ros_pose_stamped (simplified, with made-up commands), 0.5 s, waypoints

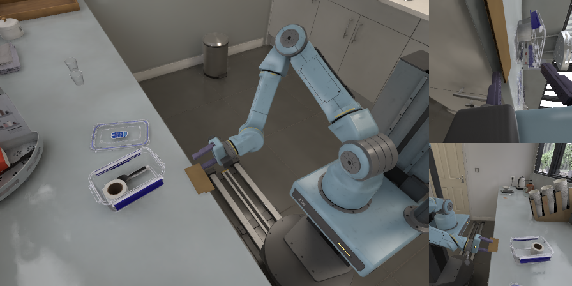R 432 -283 -3, 96 -2 -26, 26 1 96, 63. Camera 682 217 714, -35 -59 -73, -87 49 2
pose: {position: {x: 0.4321, y: -0.2833, z: -0.0034}, orientation: {x: 0.564, y: 0.560, z: 0.423, w: 0.436}}
gripper: {position: 0.0632}

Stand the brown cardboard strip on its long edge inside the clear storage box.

pose: {position: {x: 0.4406, y: -0.2836, z: -0.0004}, orientation: {x: 0.505, y: 0.497, z: 0.494, w: 0.504}}
